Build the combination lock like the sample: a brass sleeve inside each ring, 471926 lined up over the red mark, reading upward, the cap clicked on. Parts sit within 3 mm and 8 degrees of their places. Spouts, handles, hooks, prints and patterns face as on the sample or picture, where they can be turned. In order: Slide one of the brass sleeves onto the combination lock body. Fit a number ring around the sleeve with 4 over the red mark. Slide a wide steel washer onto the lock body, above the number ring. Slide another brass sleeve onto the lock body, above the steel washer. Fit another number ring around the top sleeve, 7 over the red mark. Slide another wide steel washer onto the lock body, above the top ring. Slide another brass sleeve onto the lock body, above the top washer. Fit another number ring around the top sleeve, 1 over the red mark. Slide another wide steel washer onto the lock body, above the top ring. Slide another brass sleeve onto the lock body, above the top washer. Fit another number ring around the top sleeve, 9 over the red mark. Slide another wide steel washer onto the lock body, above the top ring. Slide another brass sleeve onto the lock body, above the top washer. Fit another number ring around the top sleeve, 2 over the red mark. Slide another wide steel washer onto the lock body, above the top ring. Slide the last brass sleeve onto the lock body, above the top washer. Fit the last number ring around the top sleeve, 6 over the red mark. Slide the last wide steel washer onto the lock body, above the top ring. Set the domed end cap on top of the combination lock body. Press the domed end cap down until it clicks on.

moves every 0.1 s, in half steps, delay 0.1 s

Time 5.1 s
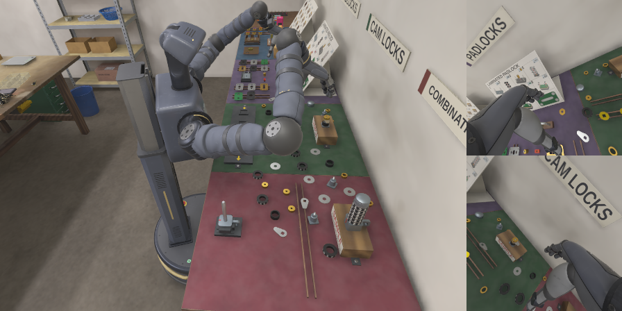C541 R564622460500600500598500521096t515488623i521606624m504606625r487607622l472604602e528605381 L554630575500600500402500479096t515512623i521394624m504394625r487393622l472396602e476626610

hold
R500496500 L500496500
R500486500e500486500 L500486500e500486500
R500472500e500470500 L500472500e500470500
R498460500e500460500 L498460500e500460500
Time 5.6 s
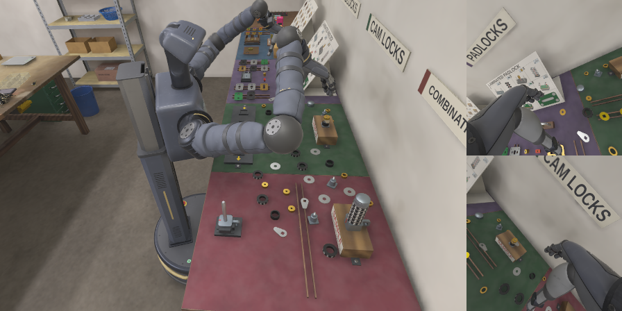C541 R564619460500600500598500521096t515488623i521606624m504606625r487607622l472604602e528604381 L555627575500600500402500479096t515512623i521394624m504394625r487393622l472396602e476625609

R498450498e500456502 L498450500e502456498
R500448500e500454502 L500448500e504454498
R500456500e500456500 L500456498e502456500
R500458500e500458500 L500458500e500456500
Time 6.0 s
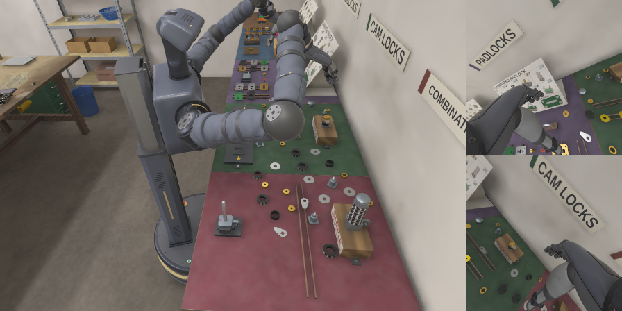C541 R564608460500600500598500521096t515488623i521606624m504606625r487607622l472604602e528594381 L554616575500600500402500478096t515512623i521394624m504394625r487393622l472396602e476615609

R500458500e500460500 L500458500e500458500
R500460500e500460500 L500460500e500460500
R500460500e500460500 L500460500e500460500
R500460500e500460500 L500460500e500460500
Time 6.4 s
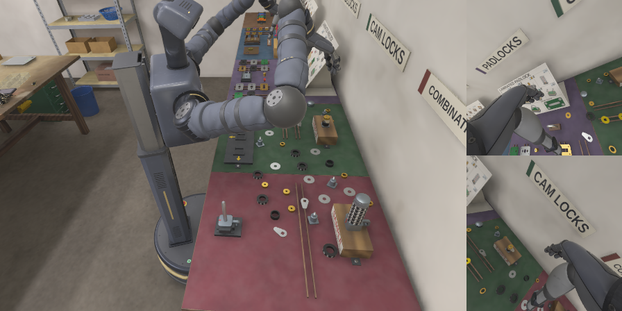C541 R564599460500600500598500521096t515488623i521606624m504606625r487607622l472604602e528585381 L554607575500600500402500479096t515512623i521394624m504394625r487393622l472396602e476606609

R500460500e500460500 L500460500e500460500
R500462500e500460500 L500462500e500462500
R500466500e500462498 L500466500e498464502
R500476500e500468496 L500476500e494468503
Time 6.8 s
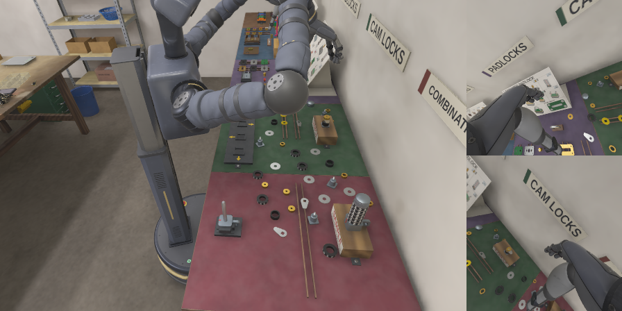C541 R564591460500600500598500521096t515488623i521606624m504606625r487607622l472604602e528576381 L554599575500600500402500479096t515512623i521394624m504394625r487393622l472396602e476597609

R500490500e500484496 L498490500
Re500498498
hold
R500498500
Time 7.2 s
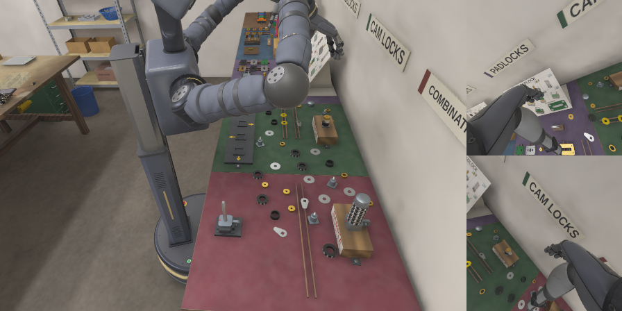C541 R564589460500600500598500521096t515488623i521606624m504606625r487607622l472604602e528572381 L554597576500600500402500479096t515512623i521394624m504394625r487393622l472396602e475593610

hold
E501500
E517504
E545512
E575520
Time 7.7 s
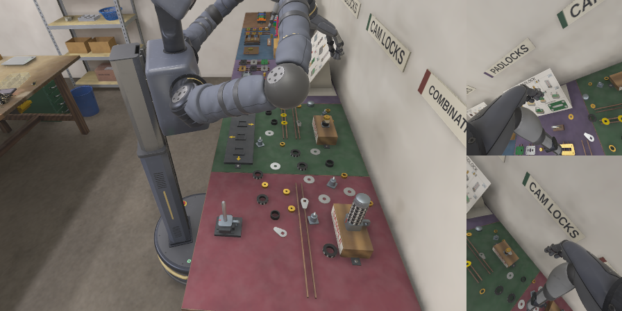C541 R564588460500600500598500521096t515488623i521606624m504606625r487607622l472604602e528572381 L554597575500600500402500479096t515512623i521394624m504394625r487393622l472396602e475593610

E591524
E586522
E560515
hold
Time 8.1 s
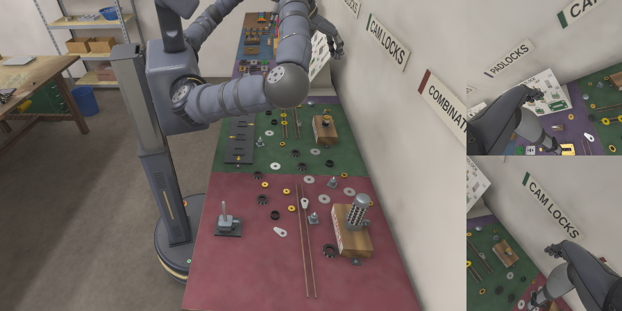C541 R564588460500600500598500521096t515488623i521606624m504606625r487607622l472604602e528572381 L554597576500600500402500479096t515512623i521394624m504394625r487393622l472396602e475592610

hold
hold
hold
hold
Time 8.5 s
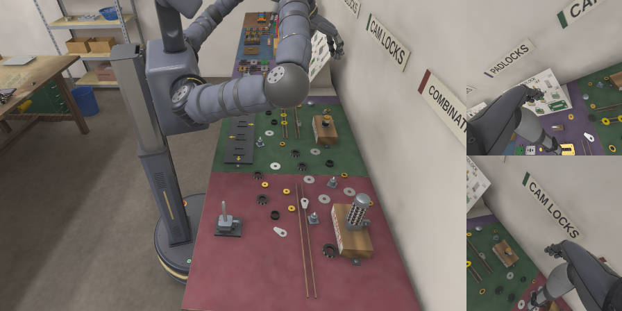C541 R564588460500600500598500521096t515488623i521606624m504606625r487607622l472604602e528572381 L554596576500600500402500479096t515512623i521394624m504394625r487393622l472396602e475592610

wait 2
R498500499
R497502501503500503500
R493506506508498507500
R488510508513498511500
R483512511518498515500
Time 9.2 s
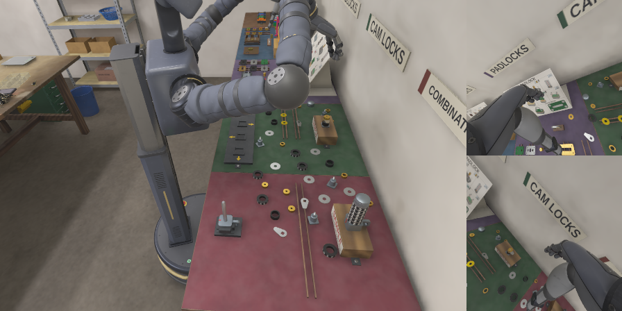C541 R564589460497600503598502522096t515488623i521606624m504606625r487607622l472604602e528573380 L554596576500600500402500479096t515512623i521394624m504394625r487393622l472396602e475592610

R477514515523498519500e496516483
R472514517527500523500e493516480
R469510518530500527500e492522476
R464506521535500533500e493528474
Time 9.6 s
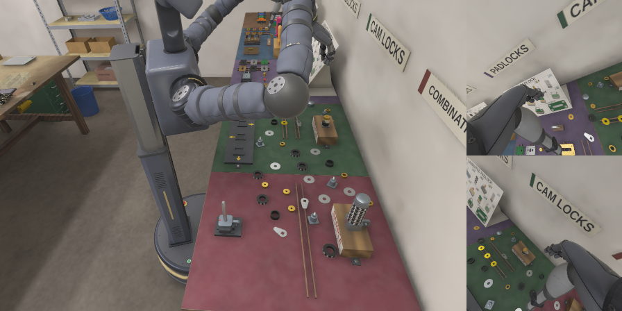C541 R558592464483597519596512524096t515488623i521606624m504606625r487607622l472604602e527577377 L554596576500600500402500479096t515512623i521394624m504394625r487393622l472396602e475592610

R459502523541502537500e489530472
R455492521544504542500e486532469
R455482517546506548500e484536468
R456470513548510553500e481536467
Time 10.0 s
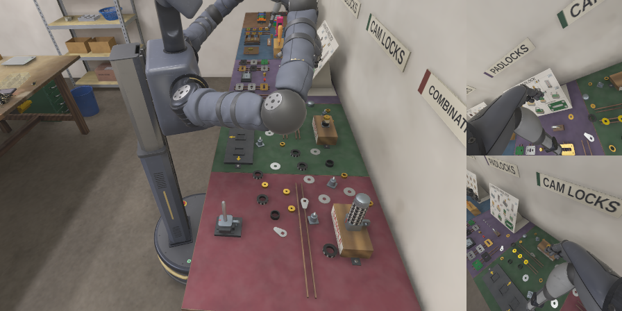C541 R548592470458578546591531529096t515488623i521606624m504606625r487607622l472604602e525583371 L554597576500600500402500479096t515512623i521394624m504394625r487393622l472396602e475592610

R460458510552512559500e477538465
R466444504555514564500e473540464
R477434493555516568500e467536464
R489426483554518572500
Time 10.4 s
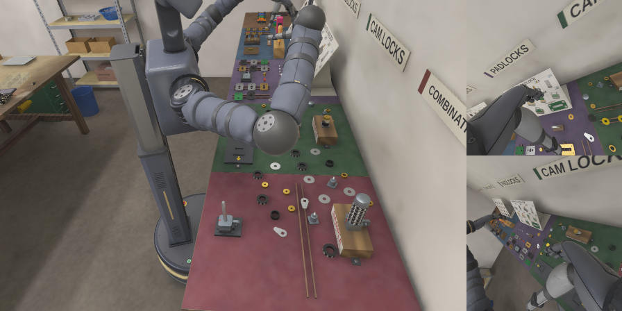C541 R539581474439531573574555539096t515488623i521606624m504606625r487607622l472604602e520591363 L554596576500600500402500479096t515512623i521394624m504394625r487393622l472396602e475592610

R504420472554520577500
R520420458556522582500
R537424443557522586500
R553432430555522590500
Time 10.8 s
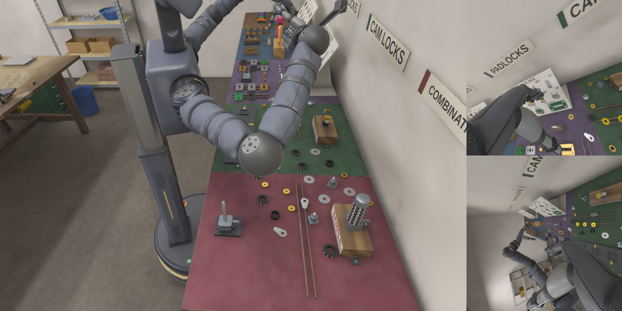C541 R540561468454463581544570557096t515488623i521606624m504606625r487607622l472604602e511599355 L554596576500600500402500479096t515512623i521394624m504394625r487393622l472396602e475592610

R567446421553522591500
R577464410552524593500
R583486401554524594500 L500500500
R583510397554522594500
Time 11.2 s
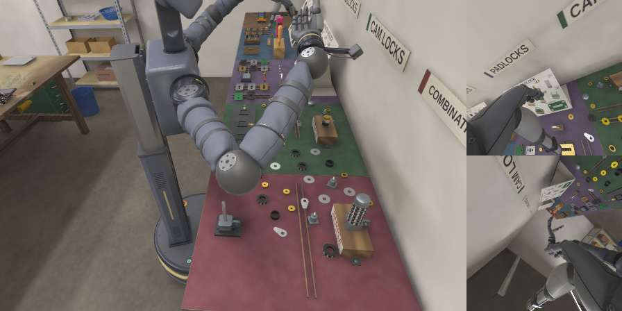C541 R556547450511420559509560580096t515488623i521606624m504606625r487607622l472604602e498604349 L554596575500600500402500479096t515512623i521394624m504394625r487393622l472396602e475592610

R579532395554522594500
R570552396554524594500
R558572400552524593500
R543584405552522588500
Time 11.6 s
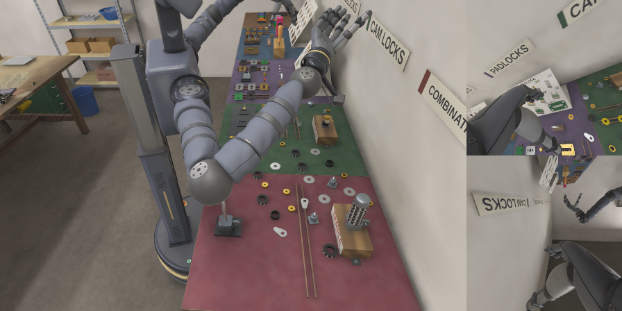C541 R576554425575436518494521598096t515488623i521606624m504606625r487607622l472604602e484605344 L554596575500600500402500479096t515512623i521394624m504394625r487393622l472396602e476592610

R528590410549524583500
R514590418548526581500e448482497
R501588425548526576500e453484499
R487584433547524572500e456480502
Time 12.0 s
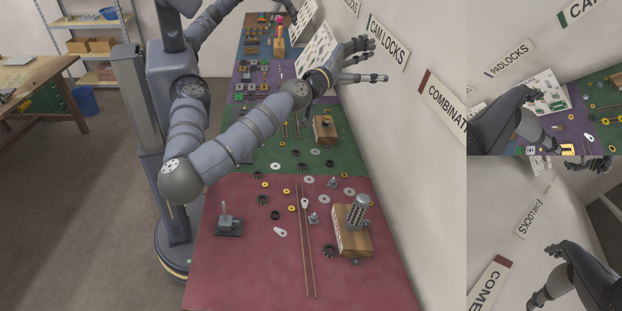C541 R584576403599495487512483598096t515488623i521606624m504606625r487607622l472604602e470601343 L554596575500600500402500479096t515512623i521394624m504394625r487393622l472396602e476592610

R476582439544524568500
R465576446543526566500
R457570451540528563500
R449564459537526559500
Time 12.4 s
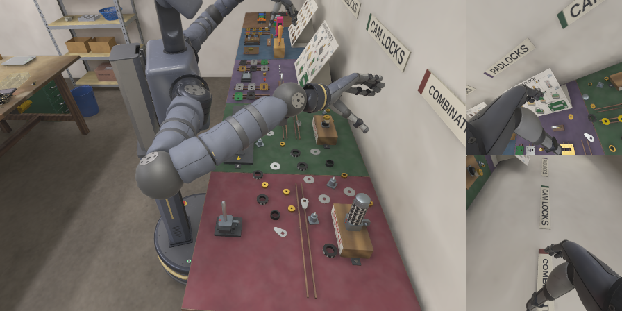C541 R579597389583552477544466583096t515488623i521606624m504606625r487607622l472604602e461597343 L554596575500600500402500479096t515512623i521394624m504394625r487393622l472396602e476593610

R446556467536524557500
R442550471533524553500e471476508
R441546471529526552500e469470509
R441540469526528549500e475474510 L500500500
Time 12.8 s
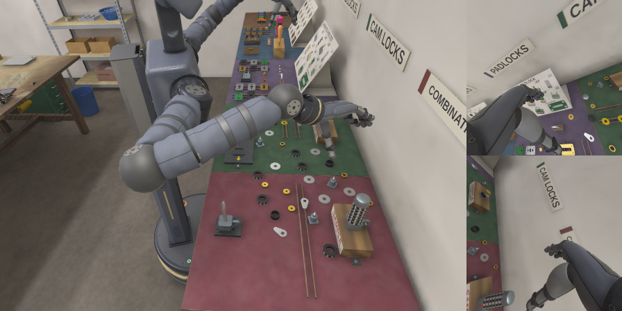C541 R565611381548586484573471562096t515488623i521606624m504606625r487607622l472604602e454592345 L554596575500600500402500479096t515512623i521394624m504394625r487393622l472396602e476592610

R446532468522528543500
R453528471518526537500
R461522474513522528500
R467514479510516523500
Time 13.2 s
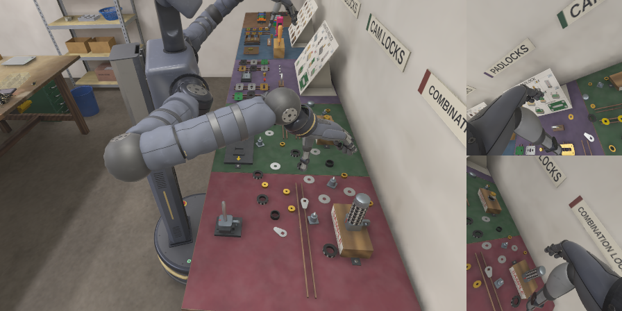C541 R552620375514599495591489541096t515488623i521606624m504606625r487607622l472604602e448587347 L554596575500600500402500479096t515512623i521394624m504394625r487393622l472396602e476592610

R475510488508512518500
R484506492505508510500
hold
hold
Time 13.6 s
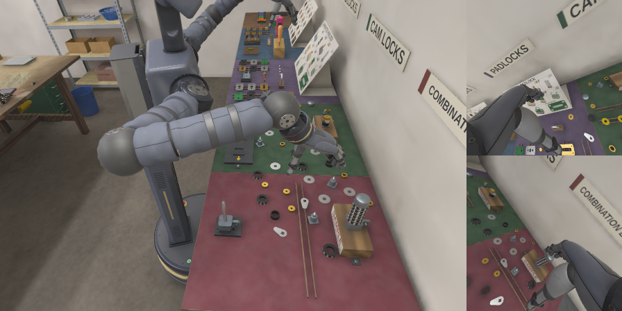C541 R546622372500600500595500531096t515488623i521606624m504606625r487607622l472604602e446585348 L554596575500600500402500479096t515512623i521394624m504394625r487393622l472396602e476592610

R500500500
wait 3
Li501500500r500508501l500501501
Li502500500m501500500r500538496l502520507
Li502500500m502500500r502562471l505552498
Lr502552451l507562471
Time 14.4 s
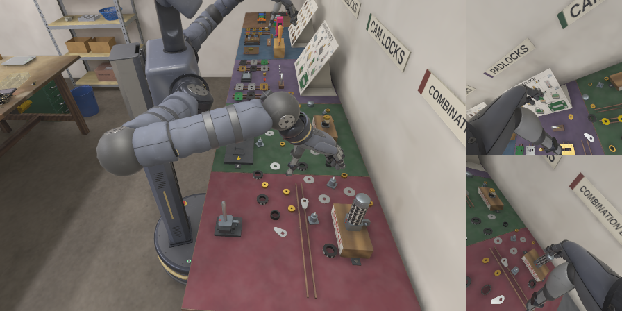C541 R545622372500600500595500531096t515488623i521606624m504606625r487607622l472604602e446585348 L554596575500600500402500479096t515512623i522395624m504394625r487408623l472401605e476592610

Lr503525452l505539452
Ll502512463
Lr500500491l500499483
Lr500500498
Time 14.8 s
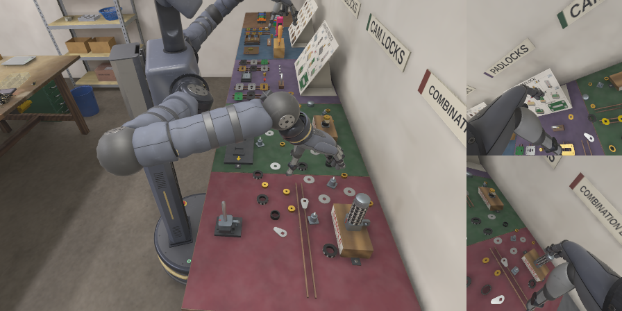C541 R545622372500600500595500531096t515488623i521606624m504606625r487607622l472604602e446585348 L554596575500600500402500479096t515512623i523394624m506394625r490460569l479462565e476592610

L498506499500502500500t500492501i500511501m500508500
L493520495500504500500t500488501i500515501m500512500r500500499
L490534492500508500500t500487501i501513500m500512500
L487544489500512500500t500488500i501511500m500512500
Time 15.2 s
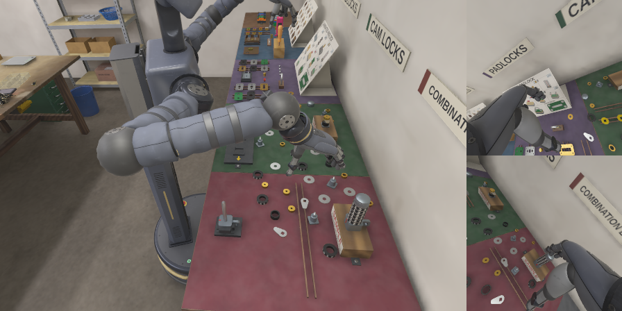C541 R545622372500600500595500531096t515488623i521606624m504606625r487607622l472604602e446585348 L554598575500600500402500480087t515505624i523405626m506401625r490460567l478461560e475593610

L486554486500514500500t500487500i500512500m500512500
L484562485500516500500t500488500i500512500m500512500
L481568482500518500500t500488500i500511500m500512500
L480572479500518500500t500490500i500505500m500511500
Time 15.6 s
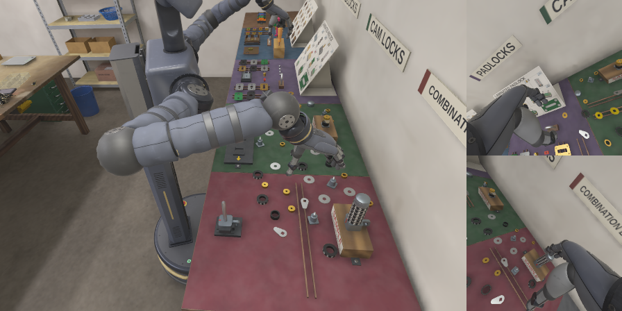C541 R545622372500600500595500531096t515488623i521606624m504606625r487607622l472604602e446585348 L551610572500600500400500490056t515489624i524420625m506417625r490460566l478461560e469599613

L480574479500518500500t500498500i500504500m500505500
L479574481499518502500t500498500m500503500
L481574482497520501500t500497499i500503499m500502499l500500499
L482574480498520499500t501484497i499508499m500508498r500499498l501500498
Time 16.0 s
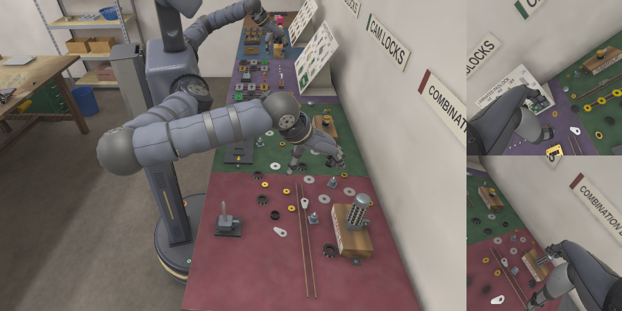C541 R545622372500600500595500531096t515488623i521606624m504606625r487607622l472604602e446585348 L546627567500600500400500504040t515482624i524427625m506426625r490460566l478461560e462606615

L480576479500518500500t500496500i500502500m500502500r500499500l501500500
L479576481500518500500t500503501i500497501m500498501r500500501
L479574481500520500500l500500501
L479574481500520500500
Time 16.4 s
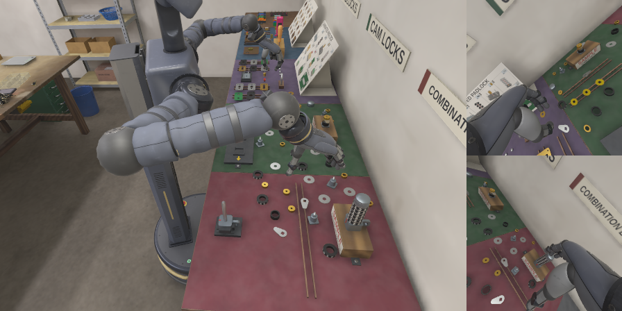C541 R545622372500600500595500531096t515488623i521606624m504606625r487607622l472604602e446585348 L542644563500600500402500519031t515475624i524430625m506429625r490460566l479461560e456610617

L480574479500518500500
L480574479500518500500e487508501
L481572482498518499500
L485566483498516499500
